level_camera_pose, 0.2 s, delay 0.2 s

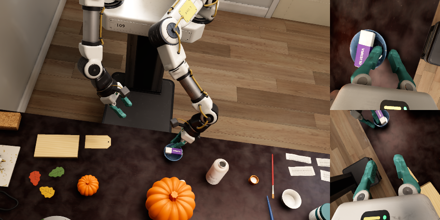R -7 929 604, 57 79 -21, -34 0 -94, 34. L 193 1100 569, -51 82 -26, 7 34 94, 13. Camera 1126, 12 83 55, 99 -14 0
R498732401557579479466500406034 L548775392449582474507534594013

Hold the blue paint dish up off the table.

L548775392449582474507534594000
